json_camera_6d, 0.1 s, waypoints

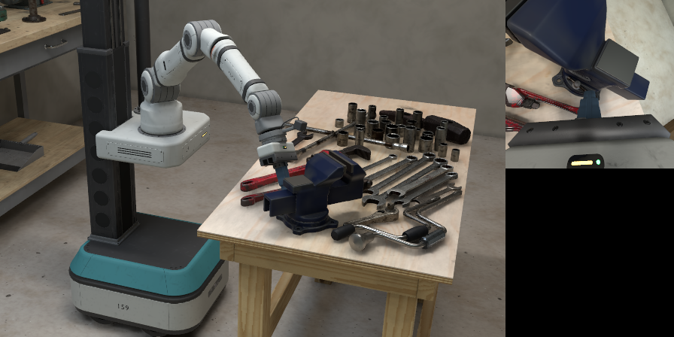R 85 57 1742, 25 96 -11, -52 4 -85, 0. Camera 808, 3 -92 -40
{"arm": {"position": [0.085, 0.057, 1.742], "rotation": [0.815, -0.269, -0.514, -0.523, 0.040, -0.851], "gripper": 0.000}}

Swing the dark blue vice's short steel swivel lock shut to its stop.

{"arm": {"position": [0.092, 0.080, 1.739], "rotation": [0.819, -0.252, -0.516, -0.520, 0.057, -0.852], "gripper": 0.000}}
